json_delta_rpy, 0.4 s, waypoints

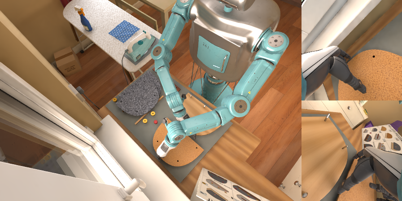R 529 156 41, 18 1 -98, 0 100 1, 72, tips 15 -12 123, 15 106 124, 6 44 75. L 684 155 55, -23 0 -97, -97 1 23, 72, tips 15 12 123, 15 -106 124, 6 -44 75. Base. Camera 816 344 1043, -25 -41 -88, -71 69 -12

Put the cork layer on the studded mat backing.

{"right": {"position": {"x": 2.6, "y": -0.2, "z": -14.6}, "rotation": {"roll": 0.1, "pitch": 0.0, "yaw": 0.0}, "thumb": {"thumb_x": -0.1, "thumb_y": 0.3, "thumb_z": 0.1}, "index": {"index_x": 0.2, "index_y": 0.1, "index_z": 0.5}, "middle": {"middle_x": -0.3, "middle_y": -0.3, "middle_z": 0.7}}, "left": {"position": {"x": 0.1, "y": -0.8, "z": -15.2}, "rotation": {"roll": 0.1, "pitch": -0.1, "yaw": 0.0}, "thumb": {"thumb_x": 0.0, "thumb_y": -0.3, "thumb_z": 0.1}, "index": {"index_x": 0.3, "index_y": 0.0, "index_z": 0.5}, "middle": {"middle_x": -0.3, "middle_y": 0.3, "middle_z": 0.7}}, "base": {"forward": -0.1, "left": -0.1, "turn_left": 0.0}}
